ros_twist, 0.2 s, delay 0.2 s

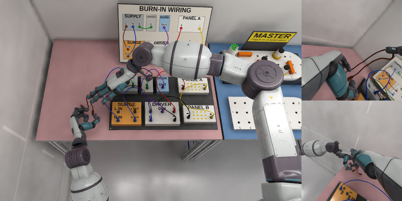R 659 146 248, -27 4 -96, 7 100 3, 36, tips 72 128 91, 38 177 120, 6 191 124. L 682 288 113, 59 -73 -35, -75 -65 10, 19, tips 24 -31 134, 25 -85 136, 8 -55 93. Base. Camera 216 198 1201, 38 -18 -91, -28 -96 7

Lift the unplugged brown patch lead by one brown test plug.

right_twist: {linear: {x: 0.000, y: 0.000, z: 0.000}, angular: {x: 0.00, y: 0.00, z: 0.00}}
right_gripper: {position: 0.035}
right_thumb: {thumb_x: 0.000, thumb_y: 0.000, thumb_z: 0.000}
right_index: {index_x: 0.000, index_y: 0.000, index_z: 0.000}
right_middle: {middle_x: 0.000, middle_y: 0.000, middle_z: 0.000}
left_twist: {linear: {x: 0.004, y: -0.005, z: -0.002}, angular: {x: 0.00, y: 0.00, z: 0.00}}
left_gripper: {position: 0.019}
left_thumb: {thumb_x: 0.000, thumb_y: 0.000, thumb_z: 0.000}
left_index: {index_x: 0.000, index_y: 0.000, index_z: 0.000}
left_middle: {middle_x: 0.000, middle_y: 0.000, middle_z: 0.000}
cmd_vel: {linear: {x: 0.000, y: 0.000}, angular: {z: 0.00}}
